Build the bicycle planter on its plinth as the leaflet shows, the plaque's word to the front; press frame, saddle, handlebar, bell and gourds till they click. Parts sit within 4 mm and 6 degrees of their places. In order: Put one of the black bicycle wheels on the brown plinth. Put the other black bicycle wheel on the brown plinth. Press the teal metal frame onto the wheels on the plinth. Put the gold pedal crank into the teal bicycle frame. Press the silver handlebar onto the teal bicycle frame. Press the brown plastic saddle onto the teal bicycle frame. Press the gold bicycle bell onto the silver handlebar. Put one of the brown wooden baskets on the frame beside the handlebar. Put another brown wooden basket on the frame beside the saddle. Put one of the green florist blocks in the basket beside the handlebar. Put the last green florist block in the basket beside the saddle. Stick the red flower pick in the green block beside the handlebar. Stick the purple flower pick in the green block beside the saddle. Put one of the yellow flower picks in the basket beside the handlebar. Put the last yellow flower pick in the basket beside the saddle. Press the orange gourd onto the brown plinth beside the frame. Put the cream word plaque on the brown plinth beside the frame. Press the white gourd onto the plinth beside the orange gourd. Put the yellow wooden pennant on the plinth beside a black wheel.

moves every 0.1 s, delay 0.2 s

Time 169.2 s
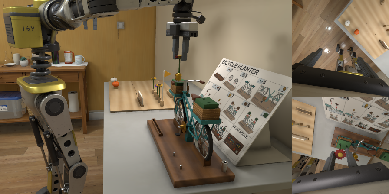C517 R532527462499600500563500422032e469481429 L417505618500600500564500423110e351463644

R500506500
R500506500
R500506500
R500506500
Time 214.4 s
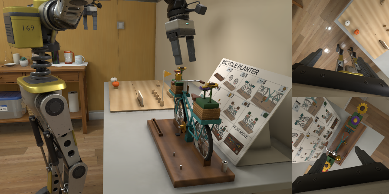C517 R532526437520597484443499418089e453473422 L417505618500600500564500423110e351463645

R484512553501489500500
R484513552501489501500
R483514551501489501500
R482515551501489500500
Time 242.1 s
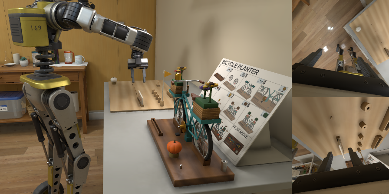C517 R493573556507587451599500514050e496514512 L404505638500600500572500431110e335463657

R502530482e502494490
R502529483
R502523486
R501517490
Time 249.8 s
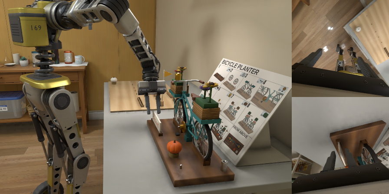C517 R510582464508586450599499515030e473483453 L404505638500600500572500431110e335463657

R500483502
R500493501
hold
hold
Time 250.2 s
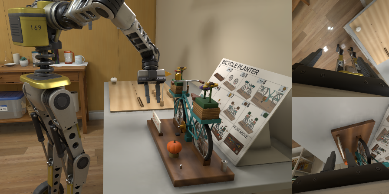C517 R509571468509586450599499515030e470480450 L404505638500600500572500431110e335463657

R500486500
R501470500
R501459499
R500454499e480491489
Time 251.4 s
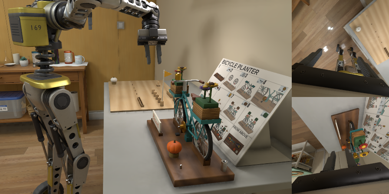C517 R509530468509586450599499515030e455472443 L404505638500600500572500431110e335463657

R501500500
hold
hold
B500500505
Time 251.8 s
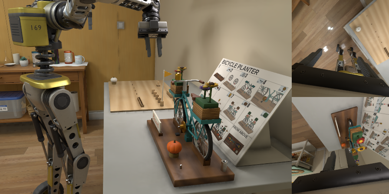C517 R509525468508586450599499515030e454470444 L404505638500600500572500431110e335463657

B500500514
B500500525
R500499501 B500500535
L499500500 B500500545
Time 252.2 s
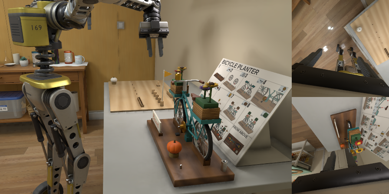C517 R511525470509586450599499517030e456470445 L402505638500600500573500432110e333463656

R500500501 B500500554
B500500561
R500500501500499500500 B500500567
L499500501 B500500573
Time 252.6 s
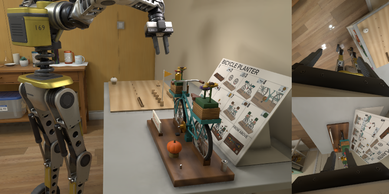C517 R520525491516586452595499532030e468470456 L387505641500600500583500444110e319463650

B500500577
B500500580
R500500500 B500500581
B500500581
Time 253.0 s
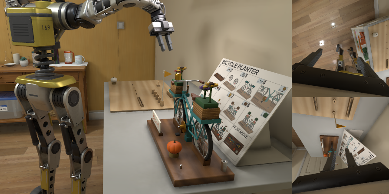C517 R527525523527586457585500552030e484470477 L364505641500600500593500463110e297463635

B500500580
B500500577
B500500573
B500500567
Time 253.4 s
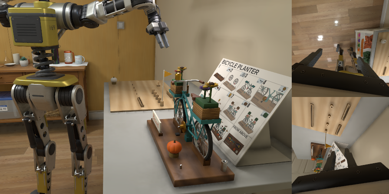C517 R527525555535586464572500569030e496470504 L344505636500600500599500483110e276463612

B500500561
L501500500 B500500554
B500500545
R500500499 B500500535
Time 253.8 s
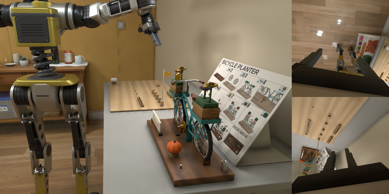C517 R520525588542586472555500583030e501470529 L323505626500600500600500506110e264463590

B500500525
R501500499 B500500515
R501500499500501500500 L501500500 B498500506
B490500501
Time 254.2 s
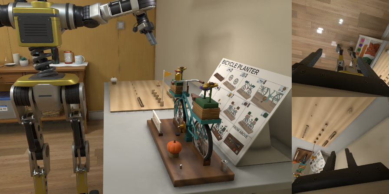C517 R515525601545586477547500588030e501470542 L315505620500600500599500515110e259463578

B477500499
B463500500
B451500500
B442500500
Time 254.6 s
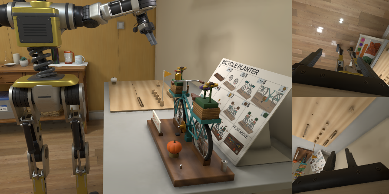C517 R516525596545586476548500588030e502470539 L316506614500600500599500516110e259463572

B438500499
B439500500
B444500500
B452500500
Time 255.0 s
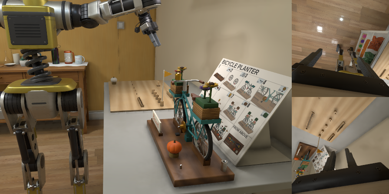C517 R520525571545586476548500588030e505470516 L320505589500600500599500515110e263463550

B462500500
B476500500
B490500500
hold
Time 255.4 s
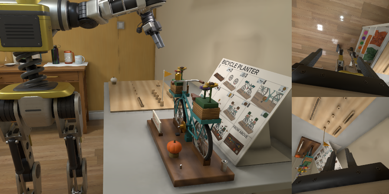C517 R523525551545586477547499588030e508470495 L323505570500600500599500516110e266463528

hold
hold
hold
hold
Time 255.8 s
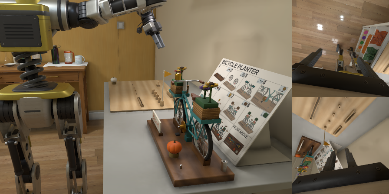C517 R523525551545586476547500588030e509470493 L323505570500600500599500516110e267463526

L500500501
hold
hold
R489508511502502504540e502498511
R477517523505504508540e504501522
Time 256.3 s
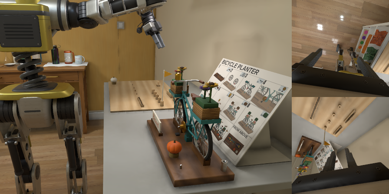C517 R523525551545586476547500588030e509470493 L323505569500600500599500515110e267463526

R470524532506505511540e507511528
R467526536507505513519e508519528
R465526537508505513500
R464526537508505513500
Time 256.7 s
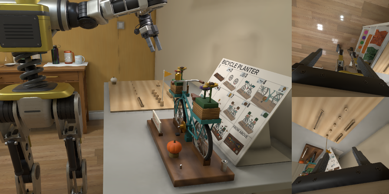C517 R515531559535591479552499586082e511471500 L323505569500600500599500516110e267463526

R464526537509505513500
R464525538509506513500
R465524538509506512500
R465525538509505512500
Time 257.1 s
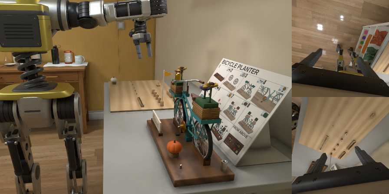C517 R500542575516598489558500581089e513480513 L323505569500600500599500515110e267463526

R465525537510505512500
R465525537510505512500
R466524538510505511500
R466524539511506511500
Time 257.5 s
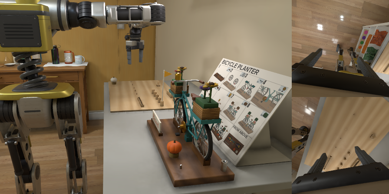C517 R485553592498600502565500576089e512487524 L323505569500600500599500515110e267463526

R466524539511506511500
R466523538511505511500
R466523538512505511500
R467523538512505510500
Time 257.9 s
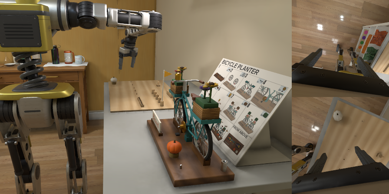C517 R472562606484598515570500571089e509495534 L323505569500600500599500515110e267463526

R471520534510505509500e487518519
R476516528509504507500
R487509517506503504500
R496504505
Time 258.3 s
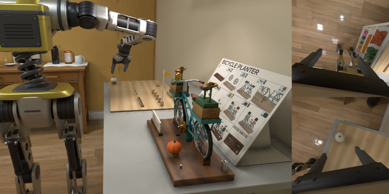C517 R457573624471590533576501565089e503504543 L323505569500600500599500516110e267463526

R501500501501500500500
hold
hold
R497511507500500500480
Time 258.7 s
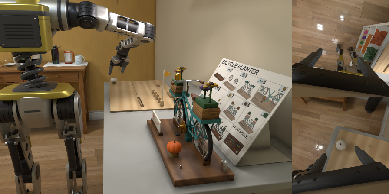C517 R453575628468587539578500563089e502507545 L323505569500600500599500515110e267463526

R492522513
R489529515
R490529514
R492524511
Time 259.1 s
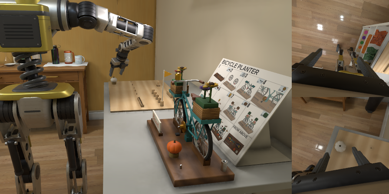C517 R452580631468587539578500563069e499510548 L323505569500600500599500515110e267463526

R494516508
R497507504
hold
R500500500
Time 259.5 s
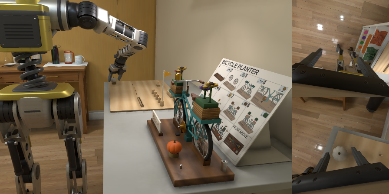C517 R448590636468587539578500563069e493516553 L323505569500600500599500515110e267463526

hold
hold
R500500500500500499460
R500500500500500499460
R500500500500500500460
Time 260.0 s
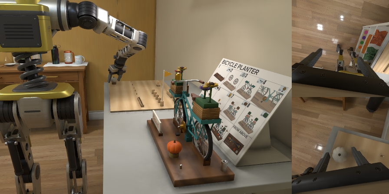C517 R448591636468587539578500563064e492517553 L323505569500600500599500515110e267463526

R501500500500500500490
R501498500500500500490
R500491500500500500490
R500483500
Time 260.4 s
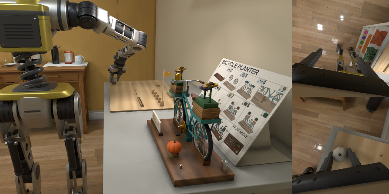C517 R448591636469587539578500563044e492517554 L323505569500600500599500515110e267463526

R500473500
R500464500
R500456500
R499452500
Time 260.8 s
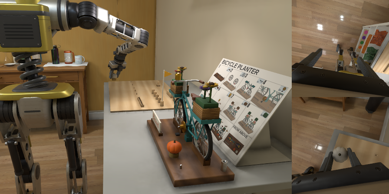C517 R448582636469587539578499563044e494514553 L323505569500600500599500515110e267463526

R499450500e508480498
R500450500
R500450500
R500451500500500500500
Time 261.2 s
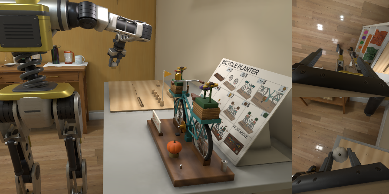C517 R448561636469587539578499563044e498506551 L323505569500600500599500515110e267463526

R500451500
R500452500
R500459500
R499468500
